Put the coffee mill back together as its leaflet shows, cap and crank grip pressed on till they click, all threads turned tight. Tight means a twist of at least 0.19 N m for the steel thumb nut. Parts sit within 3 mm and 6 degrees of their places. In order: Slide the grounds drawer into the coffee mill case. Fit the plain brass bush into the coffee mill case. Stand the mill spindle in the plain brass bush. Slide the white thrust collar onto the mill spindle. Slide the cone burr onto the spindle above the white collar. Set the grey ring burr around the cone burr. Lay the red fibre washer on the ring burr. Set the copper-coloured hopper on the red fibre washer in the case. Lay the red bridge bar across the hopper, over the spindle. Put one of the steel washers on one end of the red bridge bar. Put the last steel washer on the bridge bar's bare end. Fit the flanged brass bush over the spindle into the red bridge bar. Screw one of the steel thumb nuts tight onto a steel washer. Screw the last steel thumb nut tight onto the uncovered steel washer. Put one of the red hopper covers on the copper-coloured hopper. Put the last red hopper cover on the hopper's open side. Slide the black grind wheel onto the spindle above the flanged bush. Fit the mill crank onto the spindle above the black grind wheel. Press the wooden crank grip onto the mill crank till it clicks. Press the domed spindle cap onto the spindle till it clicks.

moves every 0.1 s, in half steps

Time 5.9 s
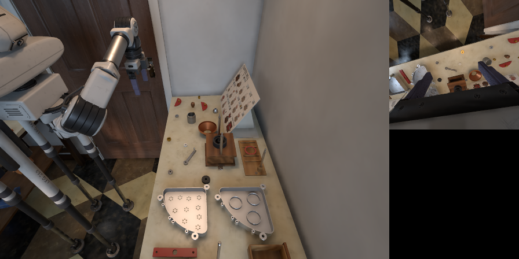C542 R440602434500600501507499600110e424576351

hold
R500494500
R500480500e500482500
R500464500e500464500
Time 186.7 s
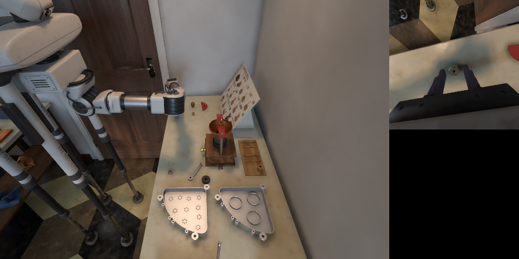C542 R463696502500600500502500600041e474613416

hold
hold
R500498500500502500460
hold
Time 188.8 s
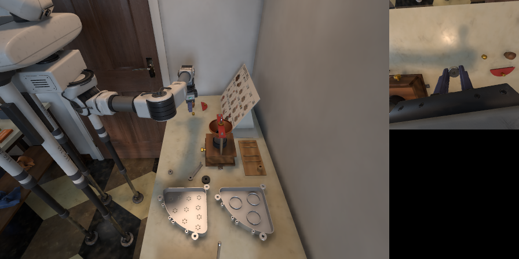C542 R489664474500600500483500599023e468597388

R564440433500488500500
R563440434500486500500
R563440434500486500500
R564440433500486500500
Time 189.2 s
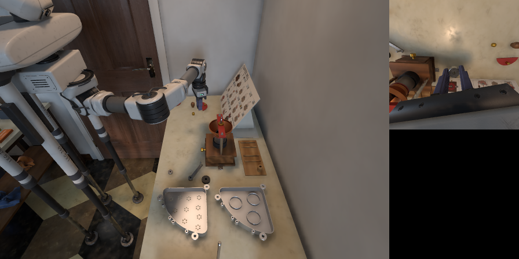C542 R503651459500600501473499596023e463591379

R564440433499486498500
R564442433499488498500
R566448430498488501500
R569464429500486500500
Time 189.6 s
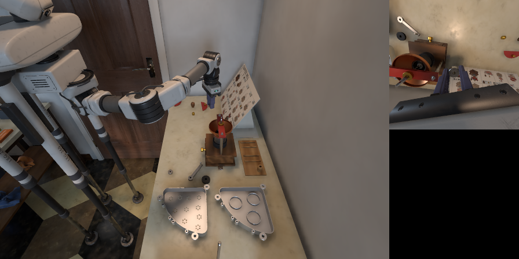C542 R515640446500600500465500594023e460587375

R568482431500484500500
R552496444500488500500
R533504464499492498500
R517504483
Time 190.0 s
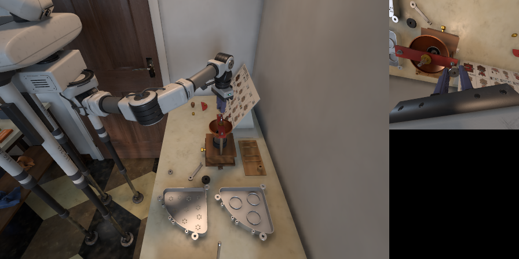C542 R527638434500600500456500590023e459588374

hold
hold
hold
R500502500
R497504499500496500500
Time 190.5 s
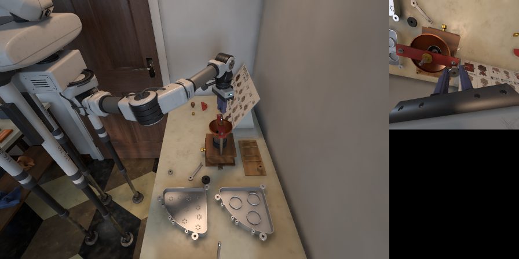C542 R527638433501600500456500590023e459588374

R493506498498492501500
R492508497498490501500
R493508498500488500500
R493508498501488502500
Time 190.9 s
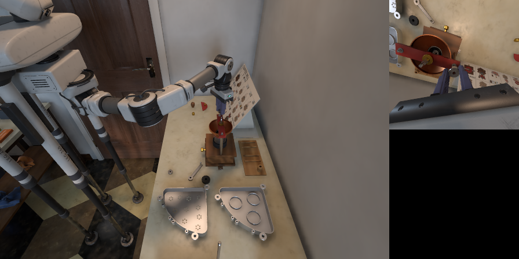C542 R526640433500600499450501587023e459589373

R496510500501486502500
R498512501500484500500
R500512500
R500510500500496500500
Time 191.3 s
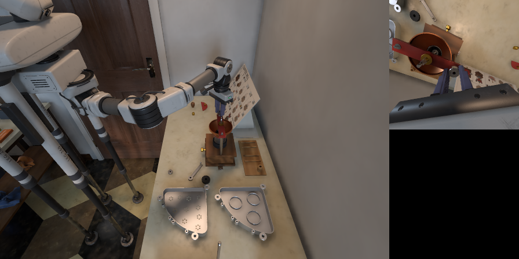C542 R525642433500600499442500581023e459590372

R500508500
hold
hold
R500500500
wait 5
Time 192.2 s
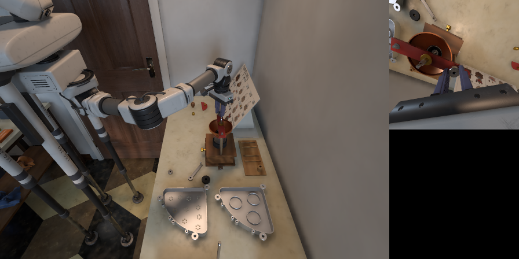C542 R525642433500600499441500581023e459591372

R500500500500550500500
R500500500499600498500
R500500500499618498500
R500500500500618500500
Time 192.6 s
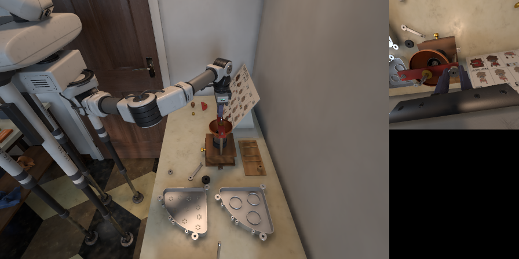C542 R525642433500600500507500600022e459589372

R501500502500620500500
R501500502499620498500
R501500502499620498500
R501500502497620499500
